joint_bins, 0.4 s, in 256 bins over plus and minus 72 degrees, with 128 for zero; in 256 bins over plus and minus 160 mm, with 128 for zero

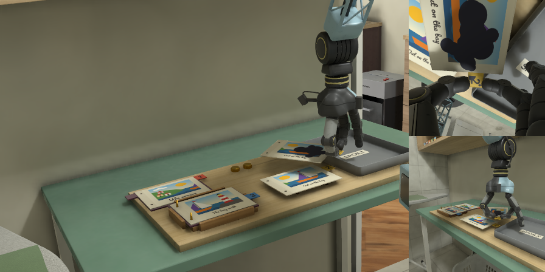R joints -41 28 -20 121 17 34 46, 556 220 81, 0 0 -100, 79 -61 -1, 19, tips 0 -24 159, 30 95 176, 0 18 161, -30 95 176. Torso joints 475. Camera -702 654 574, 95 -6 -31, -10 -99 -9

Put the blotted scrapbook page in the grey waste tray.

140 130 119 128 137 129 140 6 128 128 128 128 128 128 128 128 128 128 128 128 128
